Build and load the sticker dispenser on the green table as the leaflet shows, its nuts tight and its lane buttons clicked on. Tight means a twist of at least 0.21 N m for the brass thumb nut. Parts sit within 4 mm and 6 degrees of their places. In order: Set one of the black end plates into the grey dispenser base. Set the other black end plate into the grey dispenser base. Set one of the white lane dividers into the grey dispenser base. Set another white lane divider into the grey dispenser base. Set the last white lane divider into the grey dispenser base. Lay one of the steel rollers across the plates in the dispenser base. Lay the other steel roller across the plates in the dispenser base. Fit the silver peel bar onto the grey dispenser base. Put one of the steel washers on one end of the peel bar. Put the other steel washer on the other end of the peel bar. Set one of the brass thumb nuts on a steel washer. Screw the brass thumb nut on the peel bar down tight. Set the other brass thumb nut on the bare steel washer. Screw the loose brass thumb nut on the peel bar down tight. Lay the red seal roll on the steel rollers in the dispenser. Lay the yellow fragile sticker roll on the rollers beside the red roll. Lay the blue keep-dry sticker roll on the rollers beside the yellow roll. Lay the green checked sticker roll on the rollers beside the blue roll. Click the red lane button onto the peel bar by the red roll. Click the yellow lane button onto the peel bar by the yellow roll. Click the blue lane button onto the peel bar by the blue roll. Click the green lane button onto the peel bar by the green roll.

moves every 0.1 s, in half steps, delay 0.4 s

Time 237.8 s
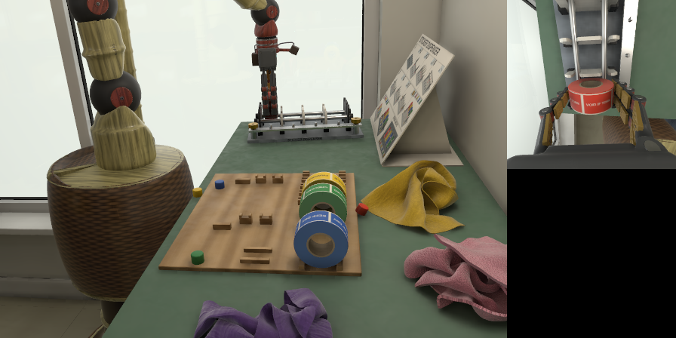C521 R504590616500600501494501400085e429459573

hold
hold
R496498498
hold
hold
R498496500
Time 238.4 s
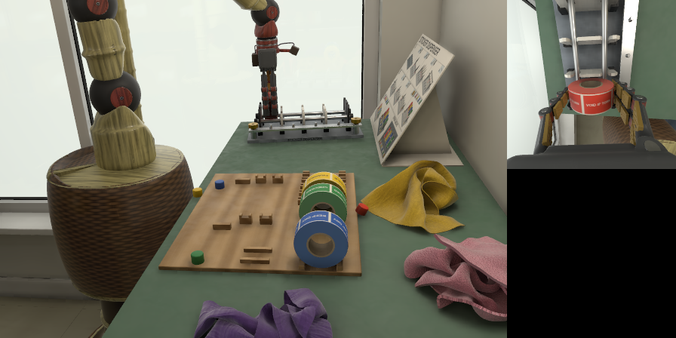C521 R505590616500600501494501400091e430459574

R498488500
R498474500
R498450498
R498422498
R499414484500504500500
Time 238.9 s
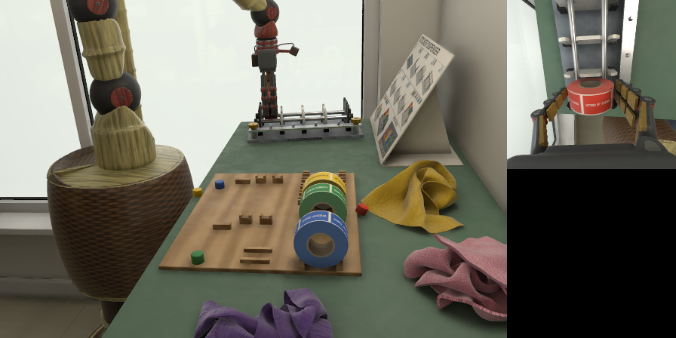C521 R504590616500600501494501400100e429459573

R502432460500512500500
R508462430500522500500
R513484403500530500500
R514498387500536502500
R513500381498538500500
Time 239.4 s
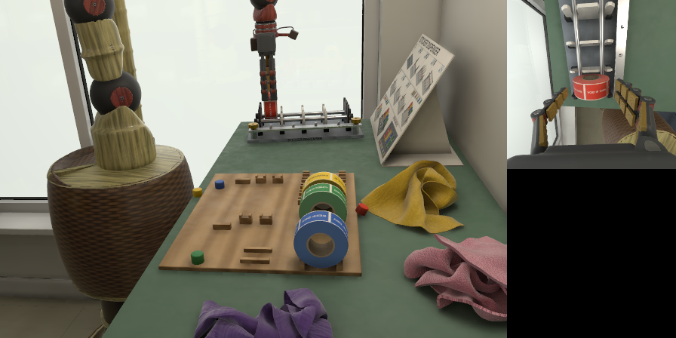C521 R504575614501600501492501400100e421455568

R513500381498538500500
R512500383498538500500
R514500383498538500500
R515500381496538500500
R515500381496538500500
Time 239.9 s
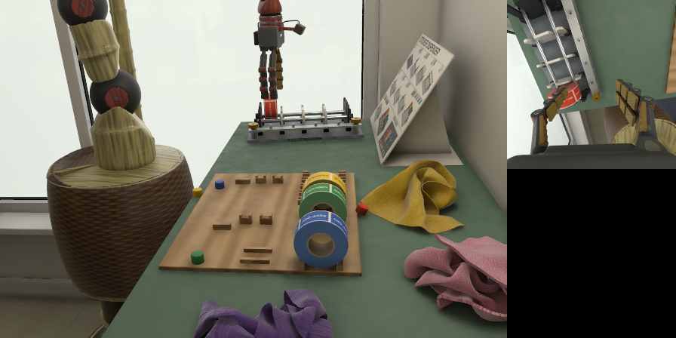C521 R508572588501600502464502407100e417454562

R515500381496538500500
R515500381498538500500
R515500381498538500500
R515502381496538500500
R517500381496538500500
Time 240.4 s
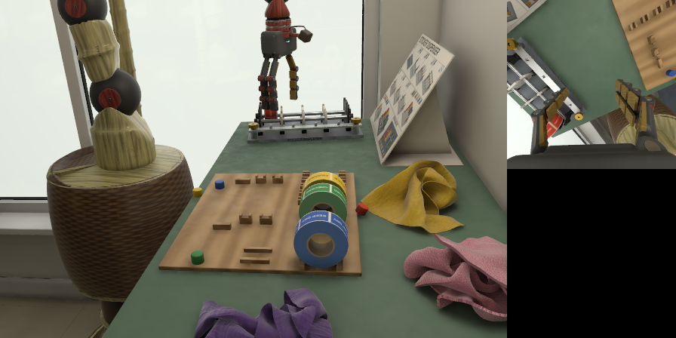C521 R512573560500600502438502422100e418455559

R515500381498538500500
R515500381498538500500
R515502381496538500500
R515502381496538500500
R515500381498538500500
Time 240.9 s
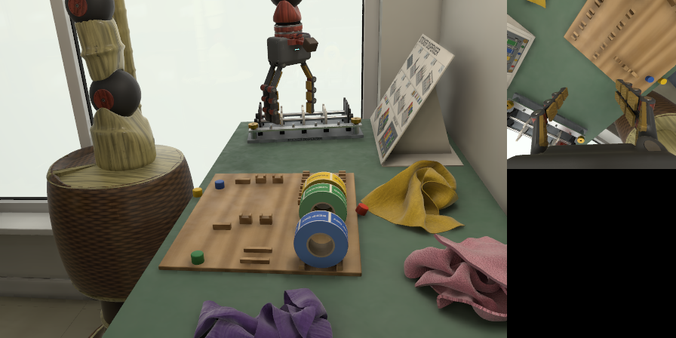C521 R517573527500600501413501450100e427456551

R515500381498538500500
R517500381498538500500
R517502381498538502500
R514506389498536502500
R511516402496530500500
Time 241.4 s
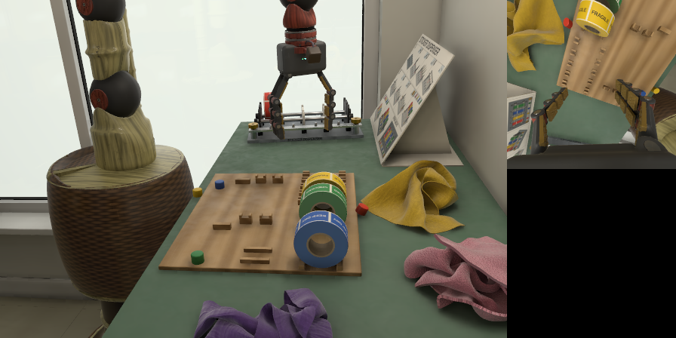C521 R520574499500600501402501479100e435459542

R508524430496522498500
R504530466498512500500
R503524490498504500500
hold
R498500504
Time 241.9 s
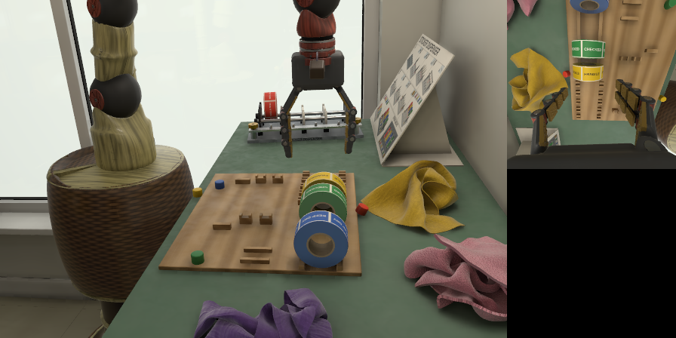C521 R524577468500600501401500512100e447467525

hold
hold
hold
hold
R502496504
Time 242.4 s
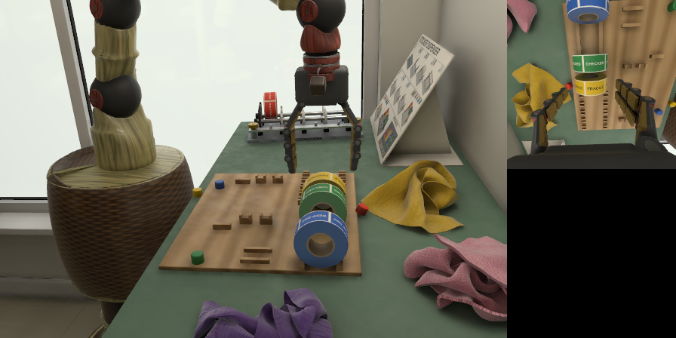C521 R525581465500600501401500516100e448469524

R502496506
hold
hold
hold
hold
hold
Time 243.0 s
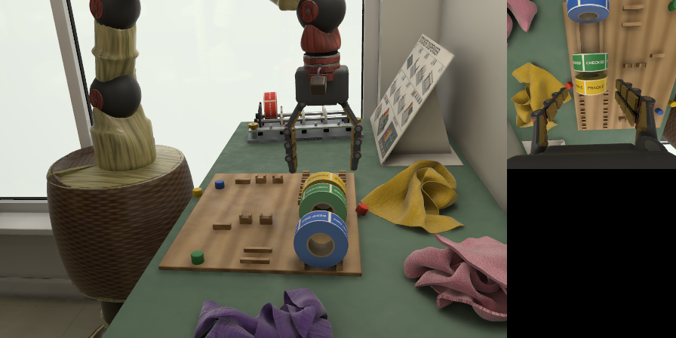C521 R525581466500600500401500516100e448469524

hold
R498506502
R498518502
R498538502498502500500
R500552502
R498556504
R498550502
R498536502
R498524502
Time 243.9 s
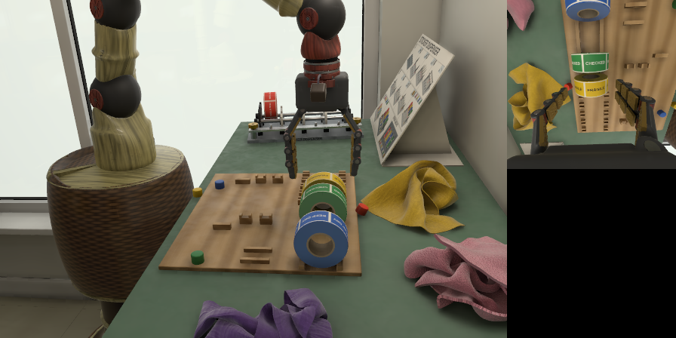C521 R525586466500600500401500516100e450470523

R498510502
hold
hold
hold
R500496502
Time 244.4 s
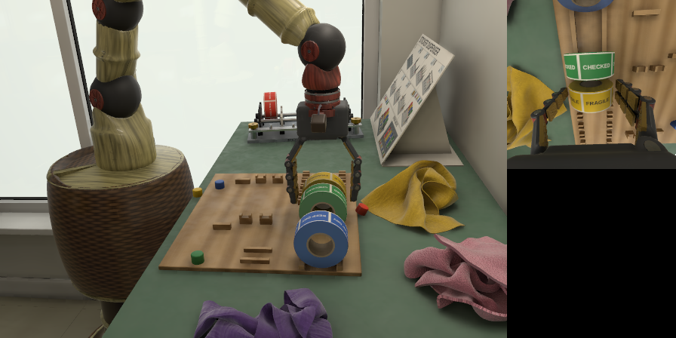C521 R525598466500600500401500516100e453474521

R500496502500500500479
hold
hold
hold
hold
hold
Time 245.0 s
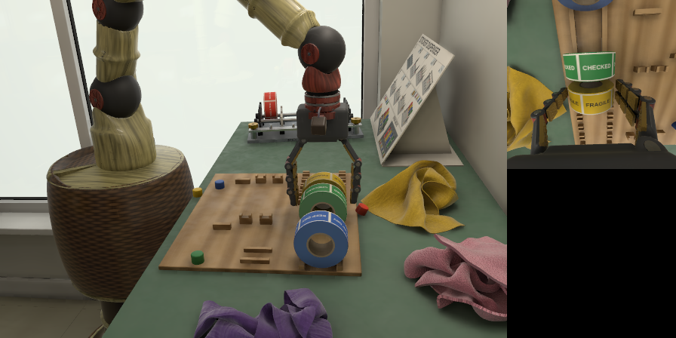C521 R525598466500600500401500516100e453474521

hold
hold
R498494502
R498482504
R498464508500498498500
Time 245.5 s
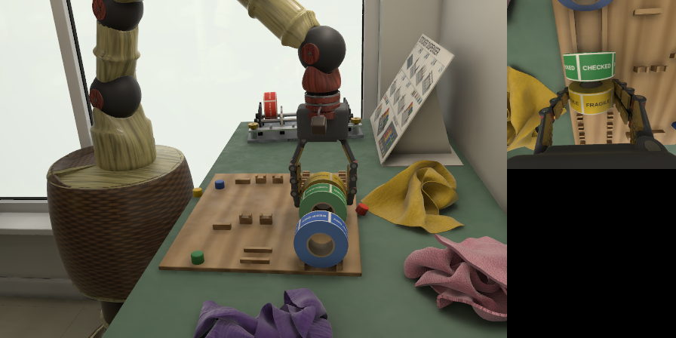C521 R525598466500600500401500516085e453474520

R499436524500492498500
R497420548500486500500
R498430578500476500500
R496454602500468502500
R496476616500464502500
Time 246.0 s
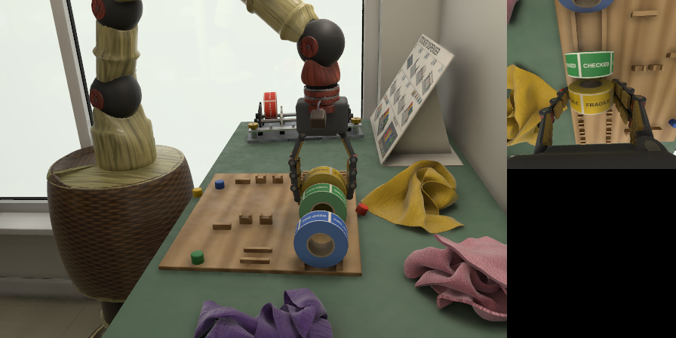C521 R525592467501600500401501514085e451471523

R496482618502462500500
R495488620502462500500
R496486618502462500500
R495488620502460500500
R496486618502460500500
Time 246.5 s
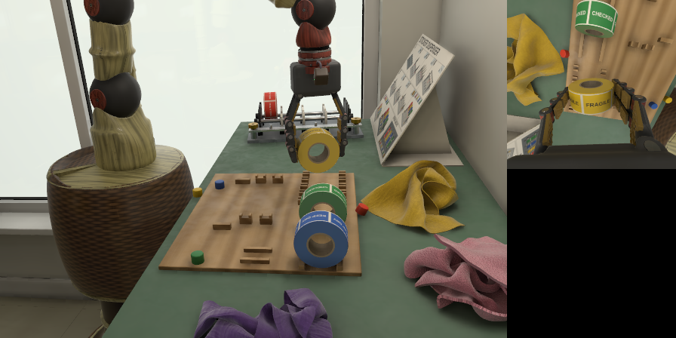C521 R525582490500600499400500490085e444464535

R494486618502462500500
R496486618502462500500
R496488618504462500500
R496488618504462500500
R496488616502462500500
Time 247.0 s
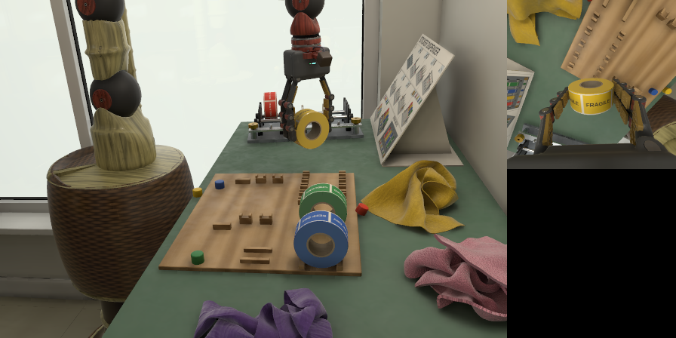C521 R524579520500600499410500457085e436459548

R496486616502462500500
R496486618502462500500
R496486618504460500500
R496486616504460500500
R496486616502462500500
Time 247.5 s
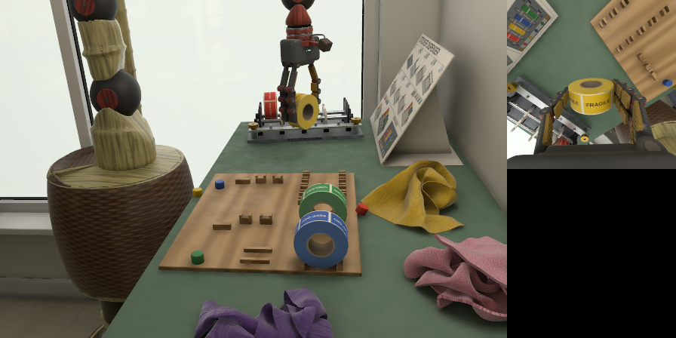C521 R523576554500600499432499427085e430457558

R496488618502462500500
R496486618502462500500
R498486616504462500500
R496488614504462500500
R496498602502466500500
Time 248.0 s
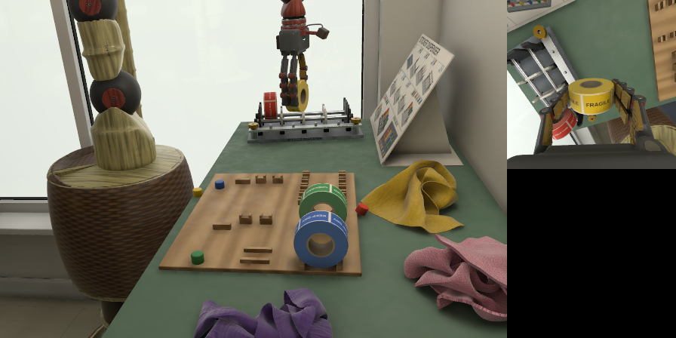C521 R522574582500600499458499409085e429457563

R497508584502472498500
R499520550502484500500
R499526520504494500500
R500518504
hold
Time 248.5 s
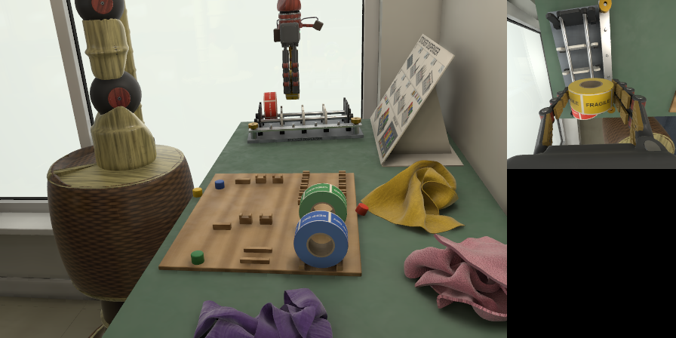C521 R521573613501600499491499400085e434459573

hold
hold
R498496498
hold
R496496496
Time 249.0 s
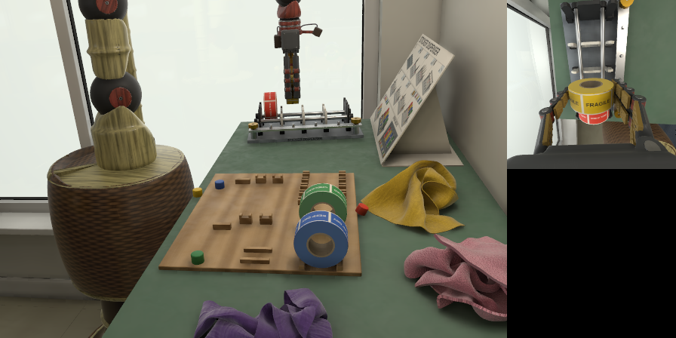C521 R522578615500600501494501400085e436460575

R496496494
hold
hold
hold
hold
hold
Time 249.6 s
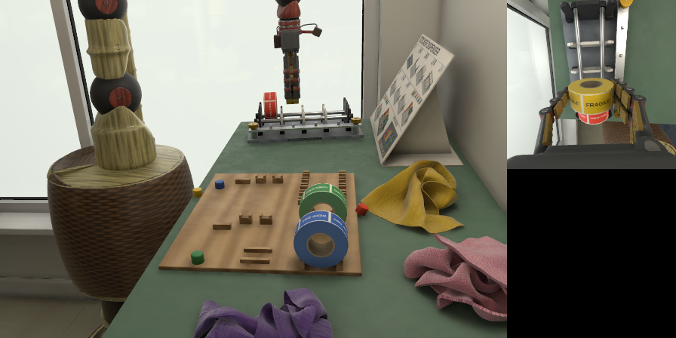C521 R521578615500600501494501400085e436460574

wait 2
R498504498
R496516498
R496532498500498500500
R496540498
R496538498500500498500
R496528498
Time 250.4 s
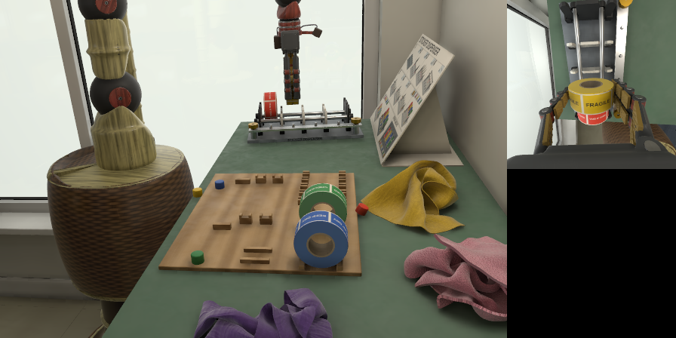C521 R521579615500600501494501400085e436460574

R496518498
R496512498
R498506500
hold
hold
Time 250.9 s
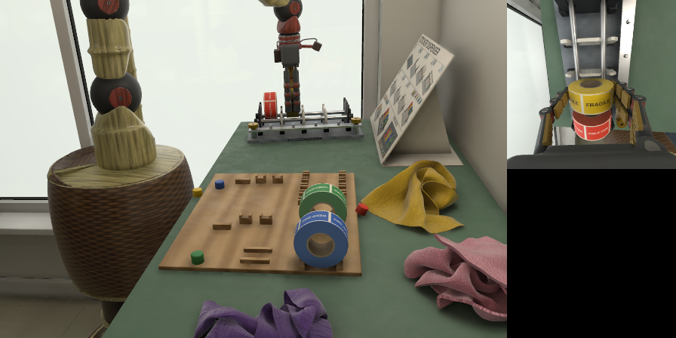C521 R521589615501600501495501400085e440462576

R496502496500500500515
hold
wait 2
R498498498
hold
R496492500
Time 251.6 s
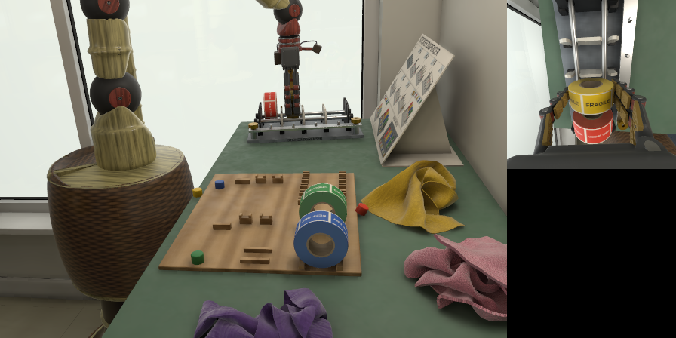C521 R521590615501600501494501400085e440463576

R496482500
R498466498
R498436498
R498414496
R497412484500504500500
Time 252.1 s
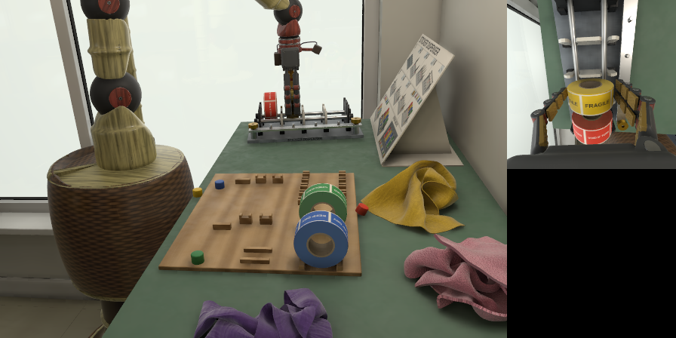C521 R521590615501600501494501400100e440462576

R496432466500508500500
R498462434500516500500
R499484406500522502500
R498498388500528502500
R496500384500530500500
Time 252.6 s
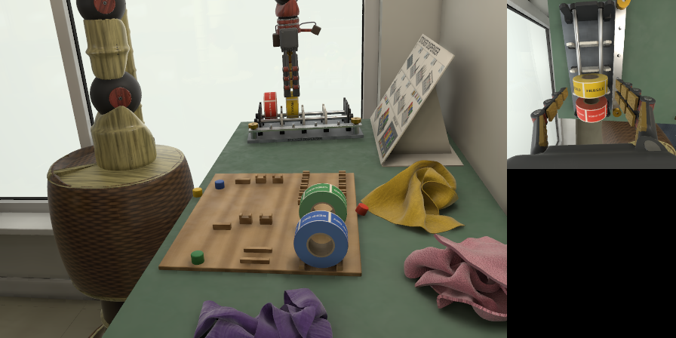C521 R521574614501600501493501400100e434459573

R494500384498530500500
R494500386498528500500
R496500386498528500500
R498502384498528500500
R498502384496530500500
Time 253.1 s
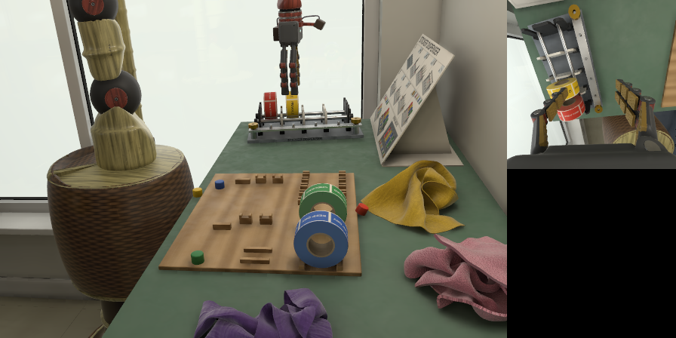C521 R521570590501600502473502404100e428456565

R496502384496530500500
R496500384498528500500
R496500382498528500500
R498500382498530500500
R498500384496530500500
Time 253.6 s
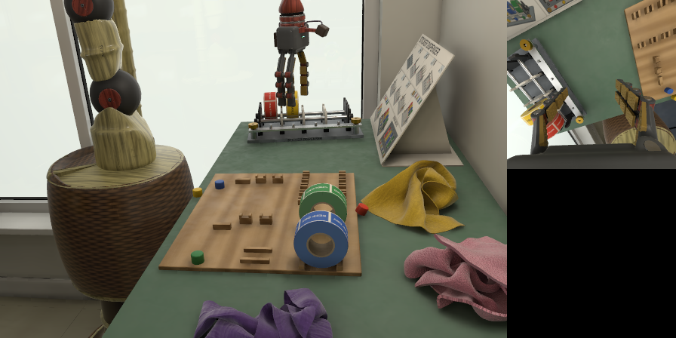C521 R520571558501600501447502415100e425456558

R496500384496530502500
R496500384498528502500
R498502384498528500500
R498502384498530500500
R496500384496530500500
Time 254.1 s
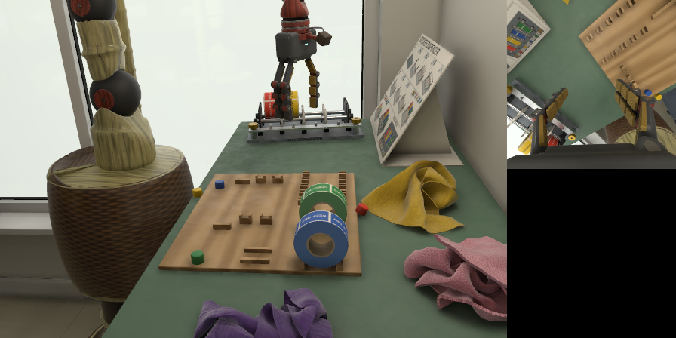C521 R520571528501600501427502432100e428456551

R496500382496528500500
R498500384498528500500
R498500384498530500500
R498500384498530500500
R496502384498528500500
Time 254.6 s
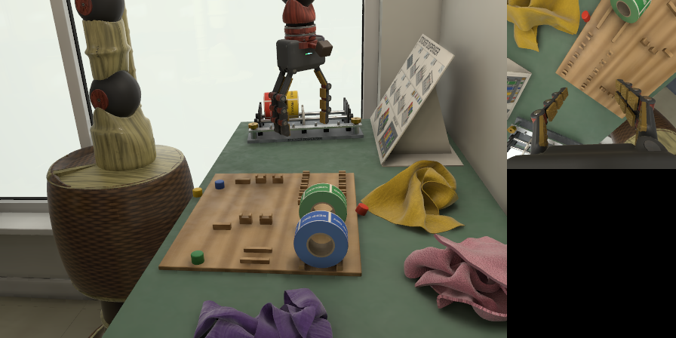C521 R520572498501600501412501453100e435459541

R498502386498528500500
R498500386496530500500
R498500386496530500500
R498500386498528500500
R498500386498528500500
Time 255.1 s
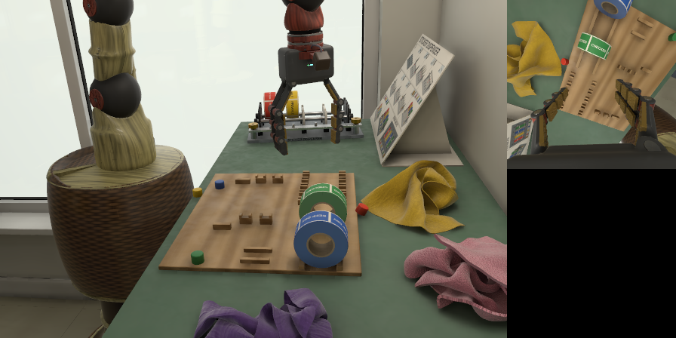C521 R519573471501600501403501474100e441464529

R498502390498528500500
R499510404498526500500
R498520424498520500500
R500526456496512500500
R499526482
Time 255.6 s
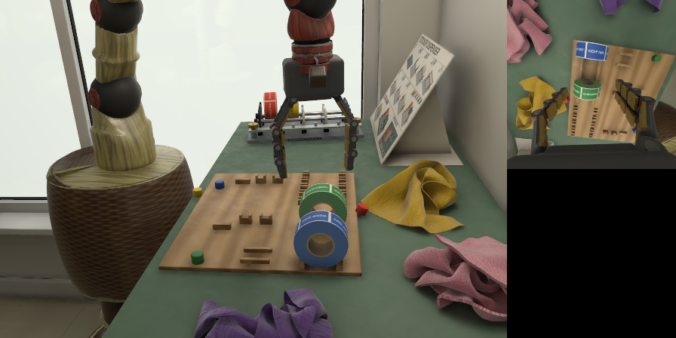C521 R519574438500600501400500503100e449475509

R500516500
hold
hold
hold
hold
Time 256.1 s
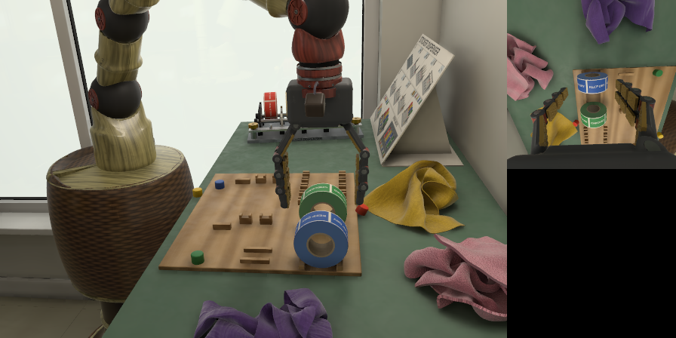C521 R519580423500600500401500515100e452482501

hold
R498496504
R498496508
hold
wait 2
R500496502
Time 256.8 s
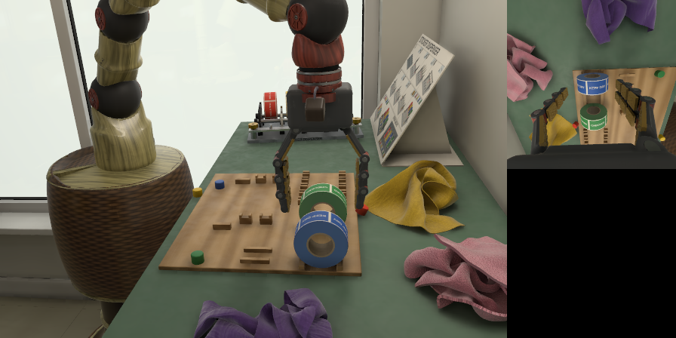C521 R519580424500600499401500515100e452481501

hold
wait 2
R496506502
R496518502500502500500
R496538502
R496554502
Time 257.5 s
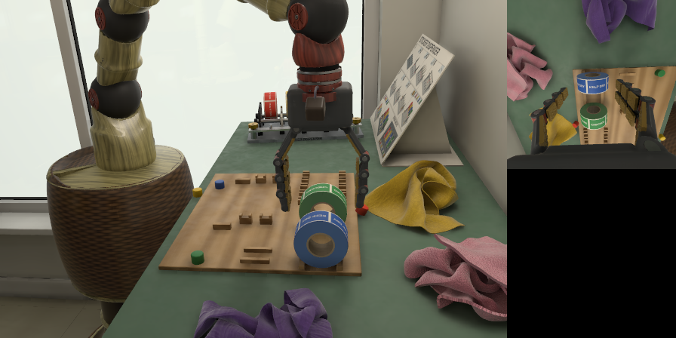C521 R519580424500600499401501515100e452481502

R496560504502500500500
R498552504
R498536502
R498526504
R498512504
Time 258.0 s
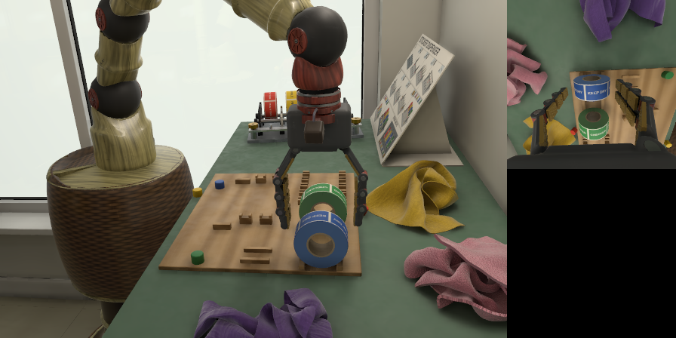C521 R519590424500600500401500516100e453484500

hold
hold
R498494502500500500479
hold
hold
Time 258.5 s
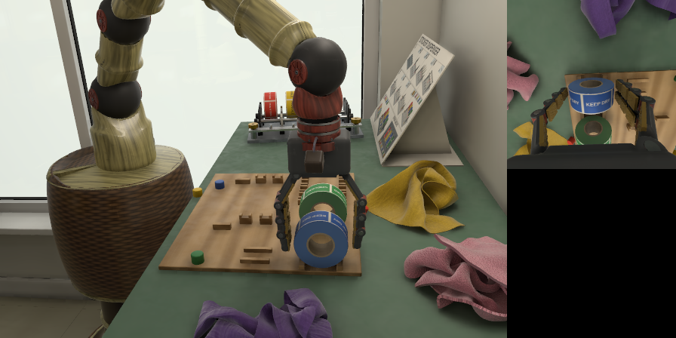C521 R519598424500600501401500516100e455487498

hold
hold
hold
hold
hold
R500494502
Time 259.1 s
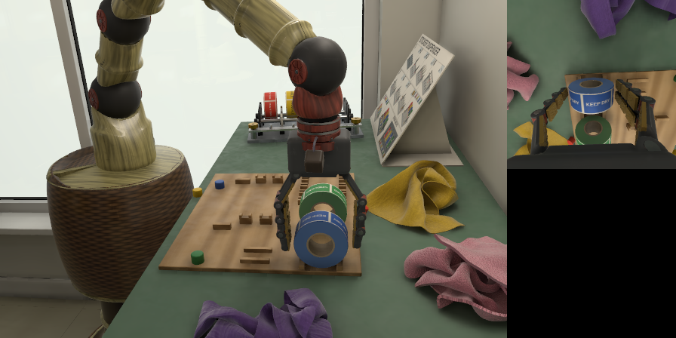C521 R519598424500600501401500516099e455487498

R500482502
R500462504
R499430512498498500500
R499408526498494500500
R503398548500488500500
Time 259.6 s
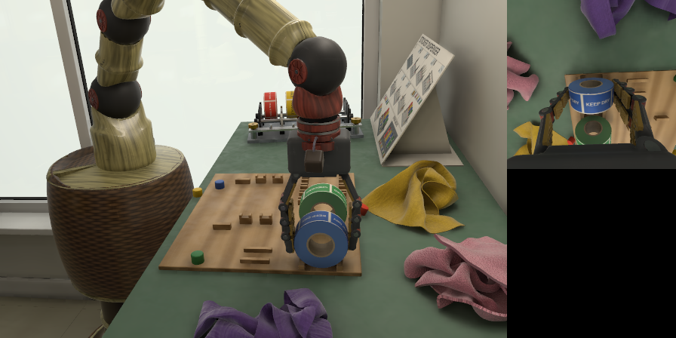C521 R519598424500600501401500516085e455487498

R504408570502482500500
R509432593502478500500
R510456609500474500500
R510478617500470502500
R510488619502470502500
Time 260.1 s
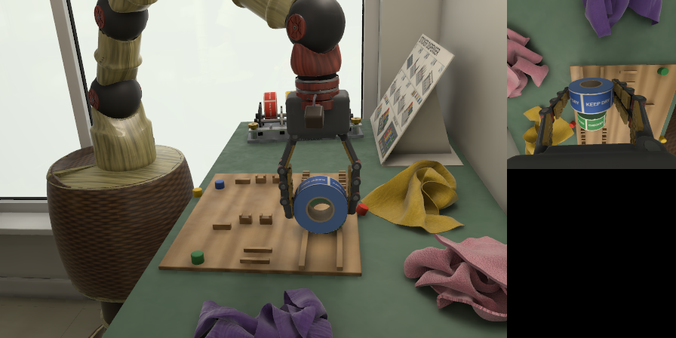C521 R519579431501600500401501510085e450476508

R510494619504470500500
R512496619502470500500
R510496619502470500500
R510496619502470500500
R510496619502470498500
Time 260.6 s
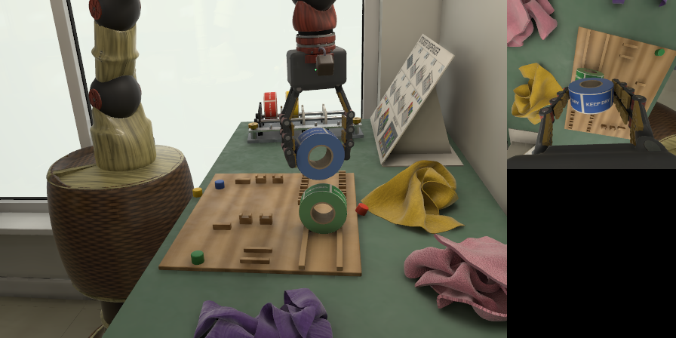C521 R522571456500600499401500488085e446468522

R512494619502470500500
R512496619502472500500
R512496619502472500500
R510496619504470500500
R510494617504470500500
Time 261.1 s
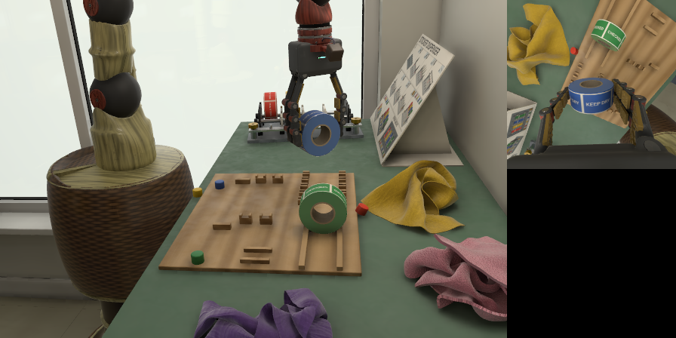C521 R525571486500600500408500462085e441462536

R510496617502470500500
R512496617502470498500
R512496617502470498500
R512496617504470500500
R512494615504470500500
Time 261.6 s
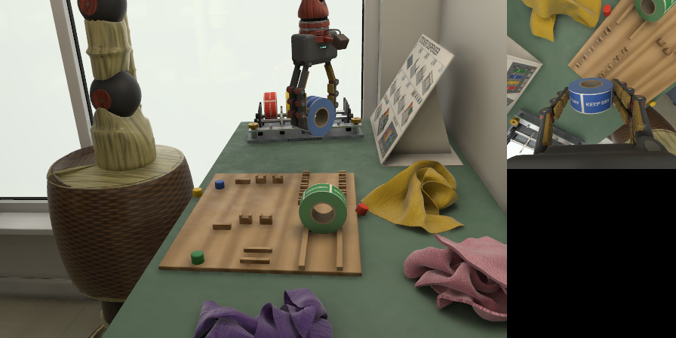C521 R528571517499600500421500439085e437459547

R512496615502472500500
R512494615502472498500
R510496617502470498500
R512494617504470500500
R512494617504470500500
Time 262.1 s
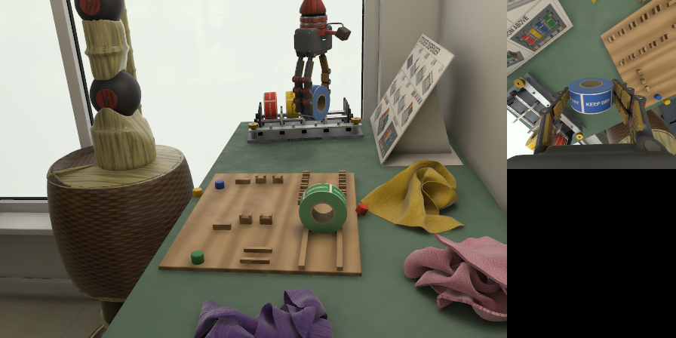C521 R531571551499600500442500418085e436458557

R512496615504470500500
R512496615502470498500
R512494615502470498500
R512496613502472500500
R509506601502474500500
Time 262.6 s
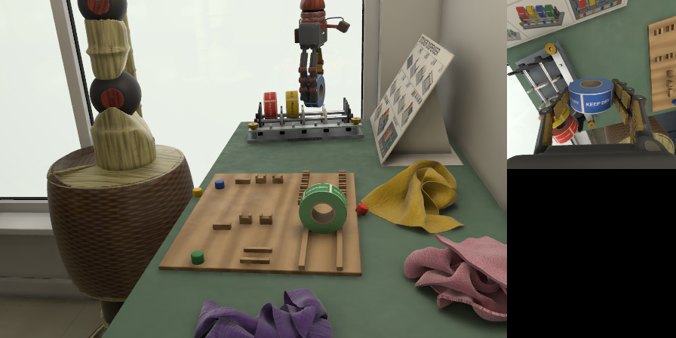C521 R534571578499600500463500407085e439459564

R508516583504480500500
R505524550504488500500
R503526520
R500518502502498498500
hold
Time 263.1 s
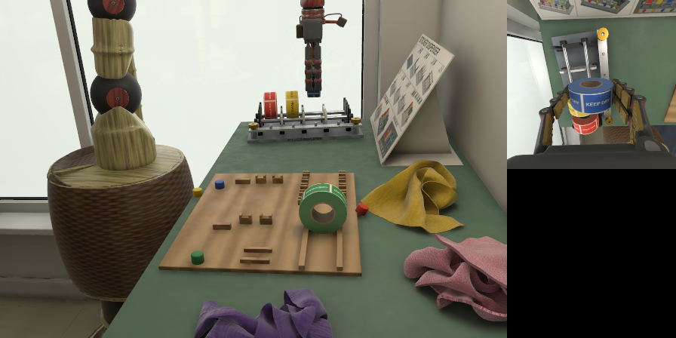C521 R537571607499600500489500401085e445462574

hold
hold
hold
hold
R498496496
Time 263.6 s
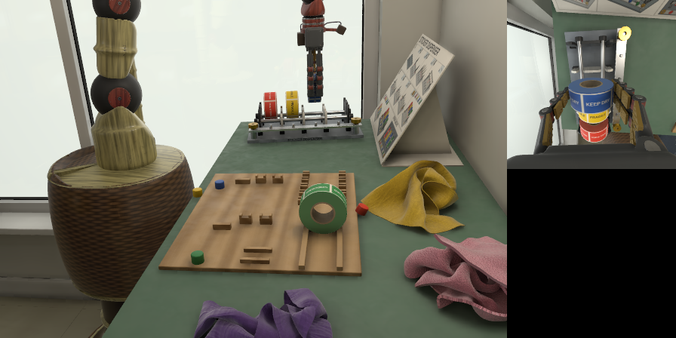C521 R538577614499600502495502400085e448464577

hold
hold
R498494496
hold
hold
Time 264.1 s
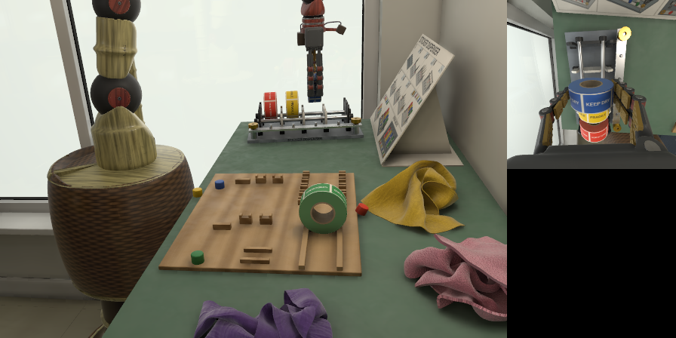C521 R538577614500600502495502400085e449465577

hold
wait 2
R496506500
R494516500
R494534500498500500500
R494542498
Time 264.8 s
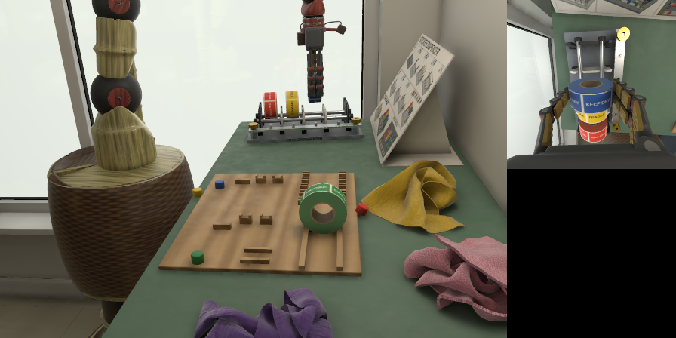C521 R538577614500600502494502400085e448464577

R494542498
R494530498500500498500
R496518500
R496510500
R498504500
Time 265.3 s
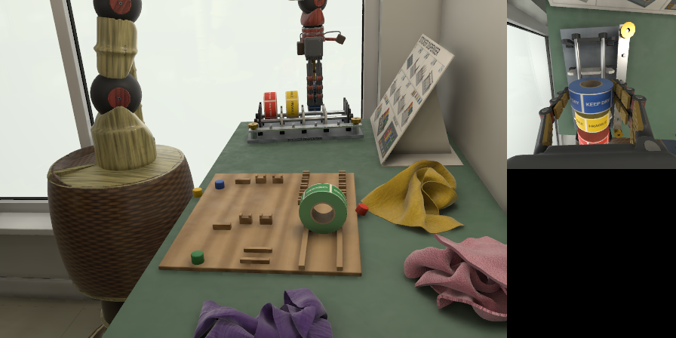C521 R538585614499600501495501400085e451466578

hold
hold
R498504498500500500515
hold
hold
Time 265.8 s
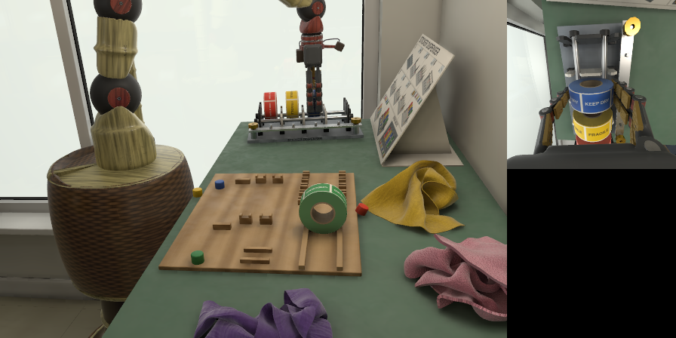C521 R537589614500600501494501400085e452468579

hold
hold
hold
R496486498
R496474500
R498448500
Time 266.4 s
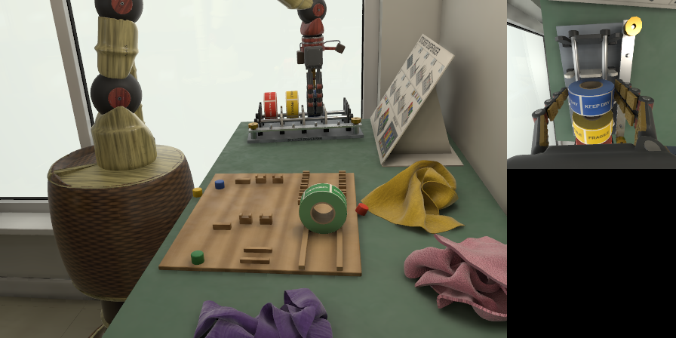C521 R537590614500600501494501400100e452468579

R498422498
R497414484500504500500
R494432462500510500500
R492460431500520500500
R489484403500528502500
